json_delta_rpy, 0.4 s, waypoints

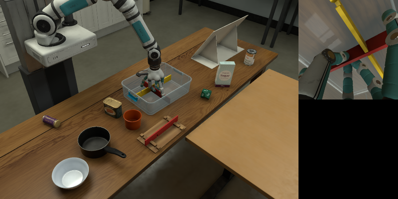R 462 389 40, 6 3 -100, 1 100 3, 6, tips 0 -11 146, 89 -29 145, 7 9 148, -7 8 148, -89 -29 145. Base. Camera 1314 -550 1011, -53 55 -64, 71 70 1

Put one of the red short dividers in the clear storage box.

{"arm": {"position": {"x": -0.1, "y": -0.1, "z": -1.1}, "grip": 0.11, "thumb": {"thumb_x": 0.0, "thumb_y": -7.9, "thumb_z": 0.1}, "index": {"index_x": 8.0, "index_y": -3.0, "index_z": -4.0}, "middle": {"middle_x": 4.5, "middle_y": 5.4, "middle_z": -0.5}, "ring": {"ring_x": -4.5, "ring_y": 6.3, "ring_z": -0.5}, "little": {"little_x": -8.0, "little_y": -3.0, "little_z": -4.0}}, "base": {"forward": 0.4, "left": 0.3, "turn_left": 0.0}}
